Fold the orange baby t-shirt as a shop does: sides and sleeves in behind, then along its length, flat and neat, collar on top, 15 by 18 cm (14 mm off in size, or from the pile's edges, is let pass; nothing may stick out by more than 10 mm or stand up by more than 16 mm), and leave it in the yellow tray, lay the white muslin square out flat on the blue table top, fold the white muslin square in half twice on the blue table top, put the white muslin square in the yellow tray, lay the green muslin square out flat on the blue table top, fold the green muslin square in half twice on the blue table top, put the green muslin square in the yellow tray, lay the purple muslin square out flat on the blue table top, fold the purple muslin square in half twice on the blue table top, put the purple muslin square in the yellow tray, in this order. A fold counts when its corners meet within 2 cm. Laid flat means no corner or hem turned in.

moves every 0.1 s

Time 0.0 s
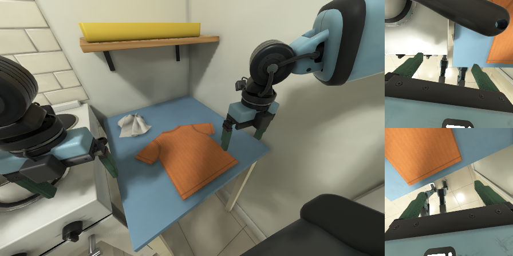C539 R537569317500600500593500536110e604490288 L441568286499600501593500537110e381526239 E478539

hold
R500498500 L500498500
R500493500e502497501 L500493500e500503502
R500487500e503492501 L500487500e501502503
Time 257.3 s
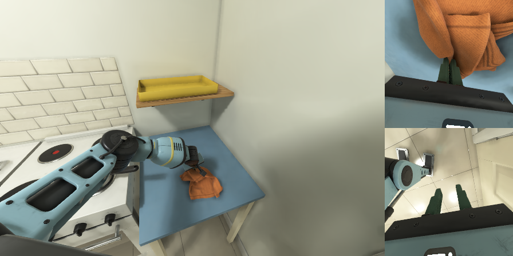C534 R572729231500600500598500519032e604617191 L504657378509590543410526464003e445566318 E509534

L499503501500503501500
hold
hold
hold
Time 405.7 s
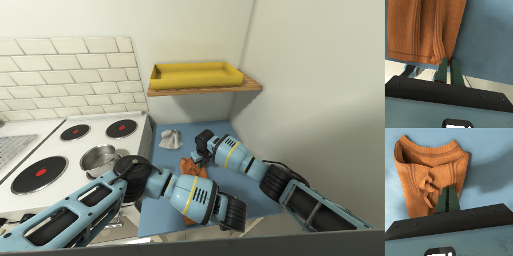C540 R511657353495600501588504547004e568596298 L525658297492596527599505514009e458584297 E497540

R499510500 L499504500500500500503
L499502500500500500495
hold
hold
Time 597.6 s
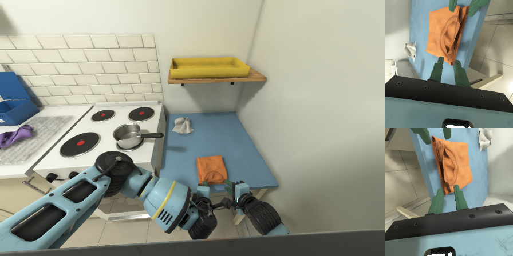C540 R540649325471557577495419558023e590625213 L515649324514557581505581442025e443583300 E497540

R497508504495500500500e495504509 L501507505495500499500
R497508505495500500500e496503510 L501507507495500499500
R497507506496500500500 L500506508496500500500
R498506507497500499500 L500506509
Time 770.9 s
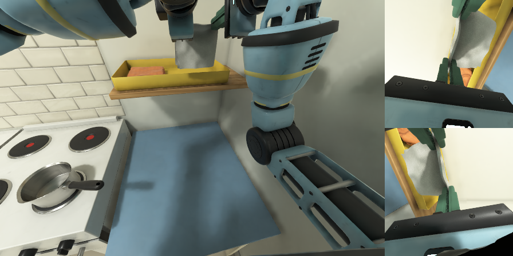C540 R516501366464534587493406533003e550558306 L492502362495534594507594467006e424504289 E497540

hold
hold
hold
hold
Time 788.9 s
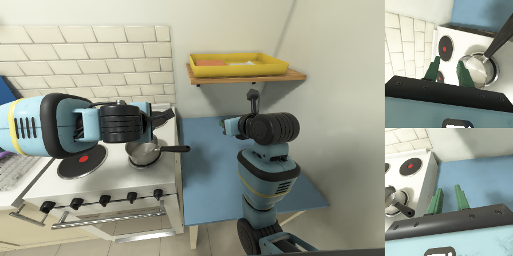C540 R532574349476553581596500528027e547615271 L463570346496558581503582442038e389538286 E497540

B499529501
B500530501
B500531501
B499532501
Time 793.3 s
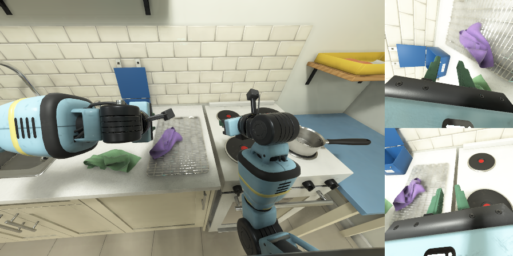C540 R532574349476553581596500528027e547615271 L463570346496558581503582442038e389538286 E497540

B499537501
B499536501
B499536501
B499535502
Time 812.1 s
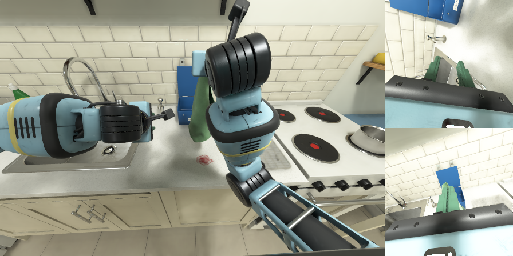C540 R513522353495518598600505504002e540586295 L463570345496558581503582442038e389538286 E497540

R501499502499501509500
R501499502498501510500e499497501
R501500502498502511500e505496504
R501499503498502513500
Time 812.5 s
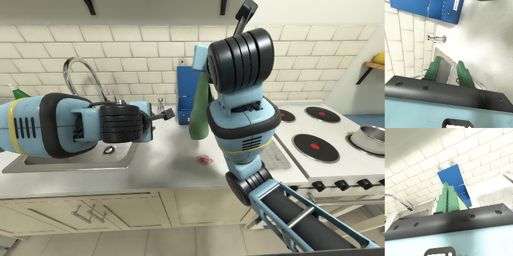C540 R513522354494520598598521501002e539585295 L463570345496558581503582442038e389538286 E497540

R501499503497501514500e500497501
R500499503497501514500e503495503
R501499503497502515500
R501500503497502516500e499498501
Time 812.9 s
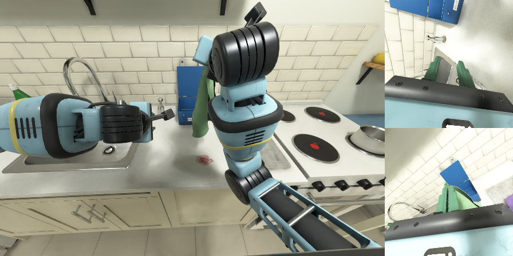C540 R514522355492522597592539499002e538584295 L463570346496558581503582442038e389538286 E497540

R501498503497502517500e503496503
R501498504497502517500e505496504
R501499504497502518500e504497503
R501499503497502518500e505497503
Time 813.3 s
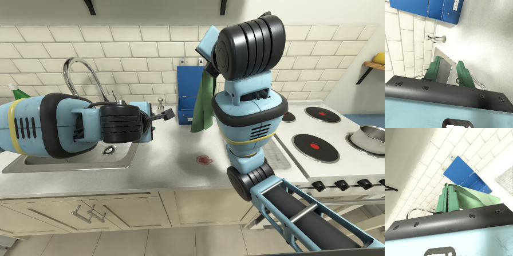C540 R514521357488524596577564493002e540582296 L463570345496558581503582442038e389538286 E497540

R501498503497502518500e505496503
R501498504496501518500e504497503
R501499504496501517500e503498502
R501499504497502517500e499499500
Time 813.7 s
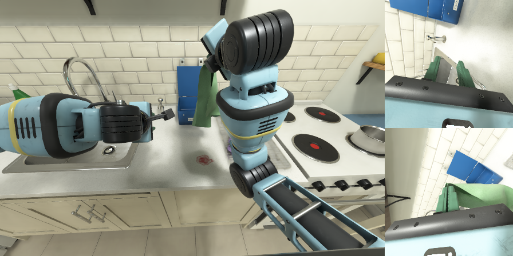C540 R514520358484526595557581488002e542581298 L463570346496558581503582442038e389538286 E497540

R500498503497502517500e499499500
R500499503497502516500e502499501
R501498503497502516500e506499502
R501498503498502515500e506499502
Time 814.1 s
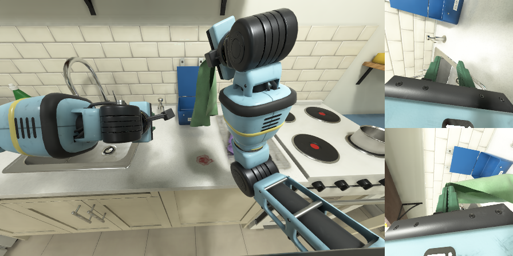C540 R515520360480526595536592483002e542581298 L463570346496558582503582442038e389538286 E497540

R501498503498502514500
R500499503497501513500e496501499
R500499502498501512500e500500500
R501498502498501510500e506499502
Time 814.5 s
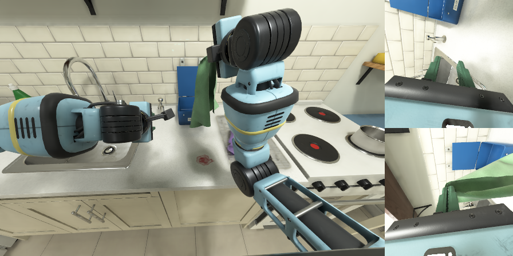C540 R515519361477525594518596479002e542581298 L463570346496558581503582442038e389538286 E497540

R501499502498501509500
R500499502499501508500
R500500501499501507500
R500500501499501504500
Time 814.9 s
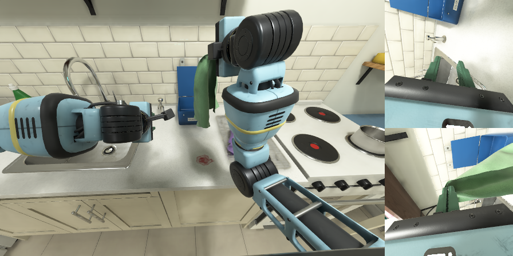C540 R515519361475524594507597477002e542581298 L463570346496558581503582442038e389538286 E497540

R500500500
hold
hold
hold
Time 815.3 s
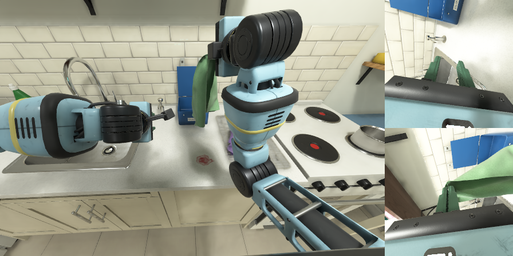C540 R515519361476524594506597477002e541581298 L463570346496558581503582442038e389538286 E497540

hold
hold
hold
hold
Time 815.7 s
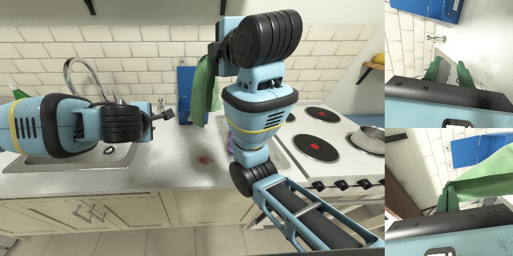C540 R515519361476524594506597477002e541581298 L463570346496558581503582442038e389538286 E497540

hold
hold
hold
hold
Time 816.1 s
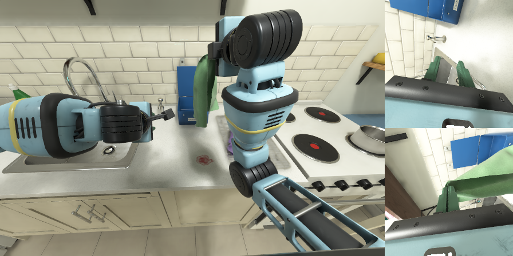C540 R515519361476524594506597477002e541581298 L463570346496558581503582442038e389538286 E497540

hold
hold
hold
hold
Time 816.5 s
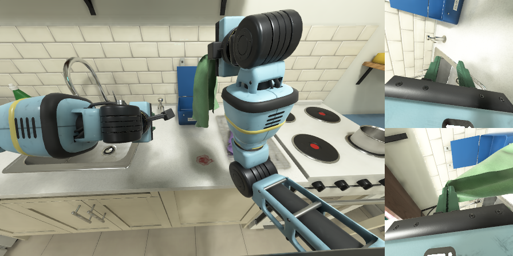C540 R515519361476524594506597477002e541581298 L463570346496558581503582442038e389538286 E497540

hold
hold
hold
hold
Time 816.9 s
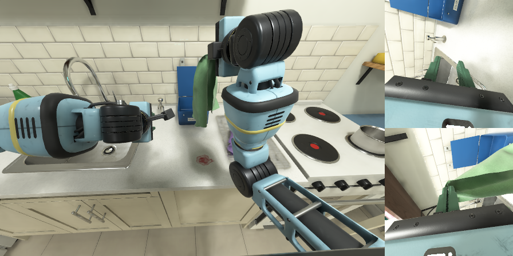C540 R515519361476524594506597477002e541581298 L463570346496558581503582442038e389538286 E497540

hold
hold
hold
hold
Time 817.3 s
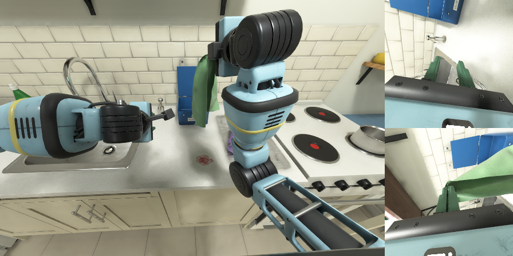C540 R515519361476524594506597477002e541581298 L463570346496558581503582442038e389538286 E497540

hold
hold
hold
hold
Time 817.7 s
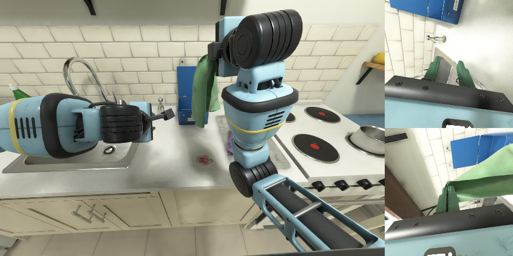C540 R515519361476524594506597477002e541581298 L463570346496558581503582442038e389538286 E497540

hold
hold
hold
hold
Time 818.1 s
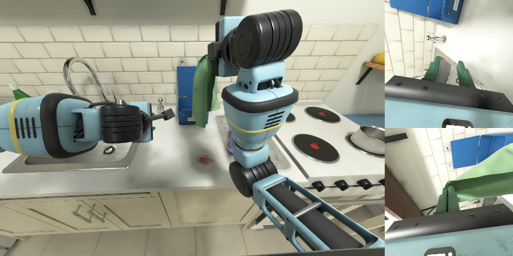C540 R515519361476524594506597477002e541581298 L463570346496558581503582442038e389538286 E497540

hold
hold
hold
hold
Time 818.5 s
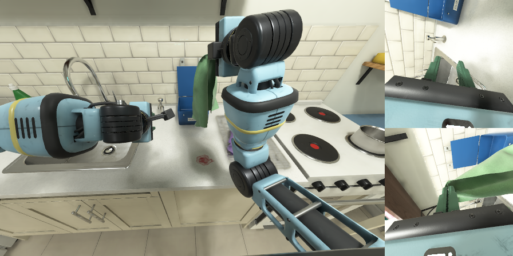C540 R515519361476524594506597477002e541581298 L463570346496558581503582442038e389538286 E497540

hold
hold
hold
hold
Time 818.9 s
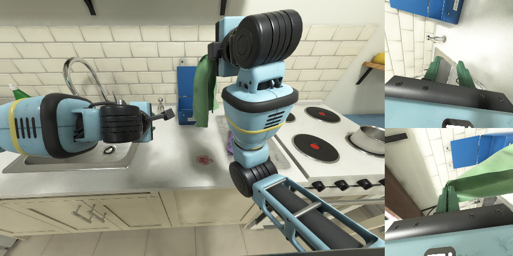C540 R515519361476524594506597477002e541581298 L463570346496558581503582442038e389538286 E497540

hold
hold
hold
hold
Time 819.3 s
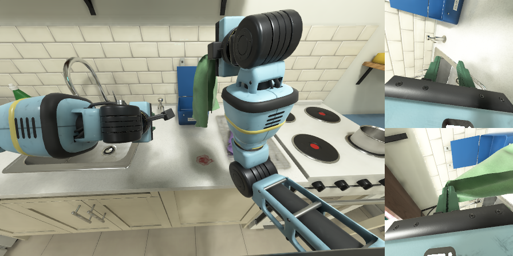C540 R515519361476524594506597477002e541581298 L463570346496558581503582442038e389538286 E497540

hold
hold
hold
hold
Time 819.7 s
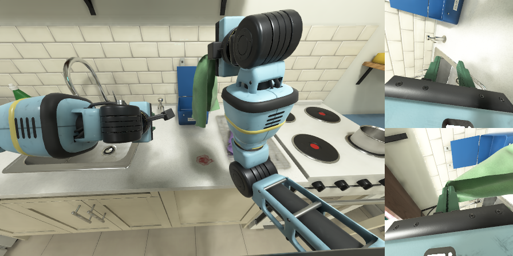C540 R515519361476524594506597477002e541581298 L463570346496558581503582442038e389538286 E497540

hold
hold
hold
R500500500500498501500 L501500501499501498500
R500500501500497501500 L503500501497502496500
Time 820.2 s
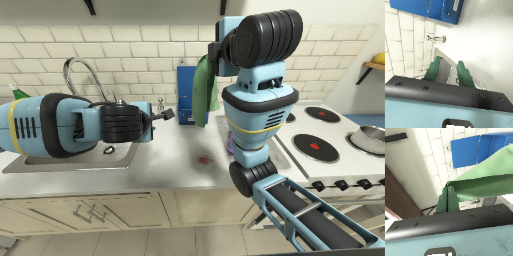C540 R515519361475524594506597477002e541581298 L463570346498558581503581442038e389538286 E497540

R500500501500496500500 L504501501496503494500
R500500500500495500500 L504501502496504493503
R500500500500495500500 L504501502496505493500
R500500500500494500500 L505501502495505492500
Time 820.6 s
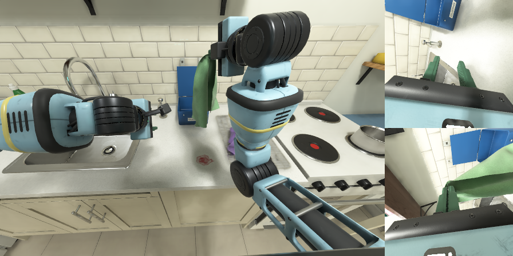C540 R515519361468524592508597477002e542581298 L465570346508563577507577437041e386540284 E497540

R500500500500493500500e506500502 L505501502494505491500
R500500500500493501500 L506501503494506490500
R500500501500492500500 L507502503494506490500
R499500501500492500500 L507502502493506489500
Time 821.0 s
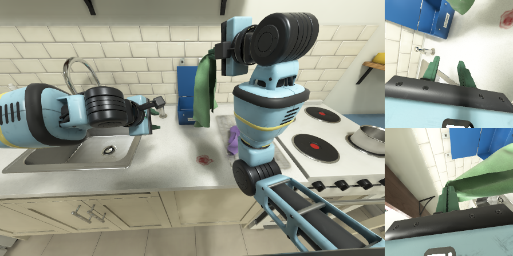C540 R515519361460524588510597478002e544581298 L467571347521567571511571430041e383542282 E497540

R500500500500492500500 L507501502492507488500
R500500500500492500500 L507500502492507488500
R500500500500491500500 L507500503493507488500
R500500500500491501500 L508500503493508487500
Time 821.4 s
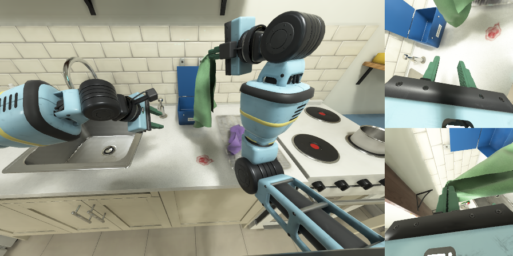C540 R515519362448524582513597480002e546581299 L471571348541569559515559420041e381545280 E497540

R500500500500492501500 L508500503492508486500
R500499500500492500500 L508500503491508487500
R500499500500492500500 L508500502491508487500
R501500500500493500500 L508499502492508486500e501510500
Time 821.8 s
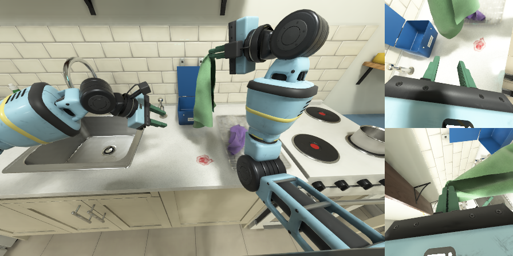C540 R515519362440524576515597481002e547580300 L474571349559567546515547413041e380549279 E497540

R501500499500493500500 L508499502492508486500
R500499499500493500500 L508499503492507486500
R500501500500494500500 L507499503492507487500
R500501500500495501500 L507498502492508487500
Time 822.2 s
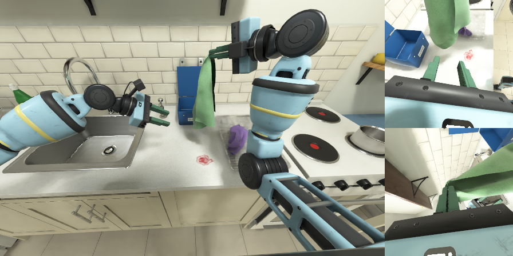C540 R515519361432524569517597483002e548579300 L478571351578556529513531406041e382555281 E497540

R500500500500496501500 L507498502492508487500
R500500500500497500500 L507499502492507487500
L506498502492506488500
L505499501493506489500
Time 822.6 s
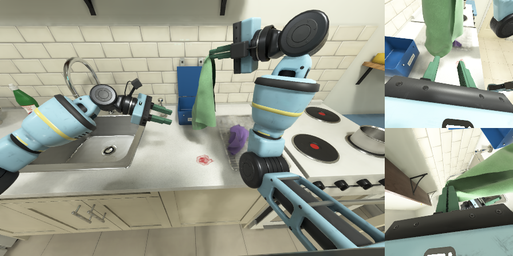C540 R515519361428524566518597484002e549579300 L480570352589543514507517402041e387563283 E497540

L505499501494506490500
L505499502494506490500
L505498502494506491500
L504499502494505492500
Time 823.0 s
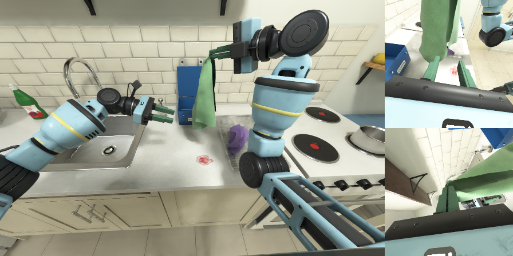C540 R515519361429524566518597484002e549579301 L482569352595530502499508400041e393569286 E497540

L503498501495504492500e509505505
L503498501496504493500
L502498501497503494500
L502499501497503495500
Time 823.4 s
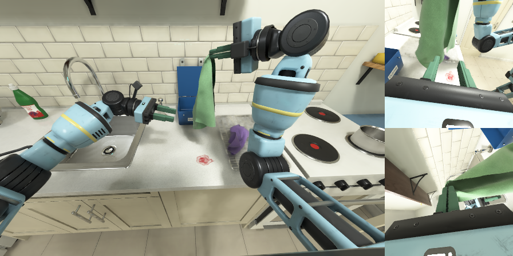C540 R515519361429524566518597484002e549579300 L483568353598521495494502400041e396571287 E497540

hold
hold
hold
hold
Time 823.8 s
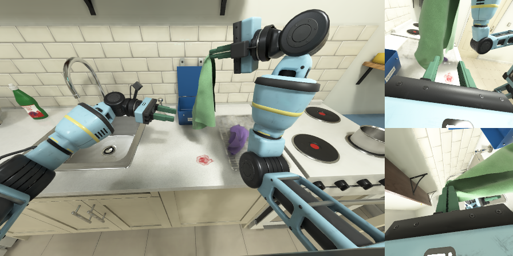C540 R515519361429524566518597484002e549579300 L484568353598518492492500400041e398571288 E497540

hold
hold
hold
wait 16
L503501500
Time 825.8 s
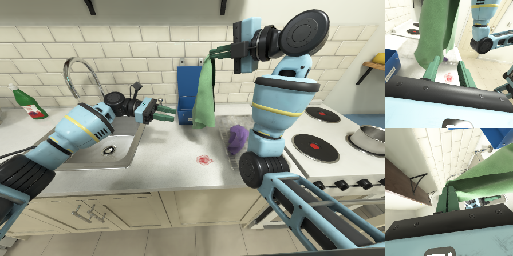C540 R515519361429524566518597484002e549579300 L484568353598518492492500400041e398571288 E497540

L506501500500501499497
L508502500
L509503500500501500497
L510503500
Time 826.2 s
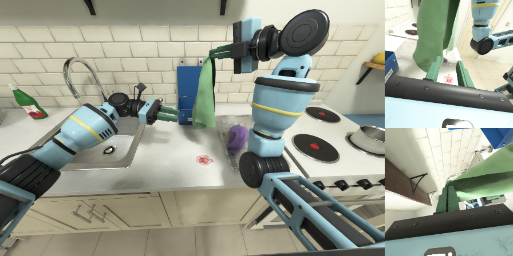C540 R515519361429524566518597484002e549579300 L487569353598517491491500400035e400572289 E497540

L512503499500502500500
L513503499
L514503499500502500496
L514503499
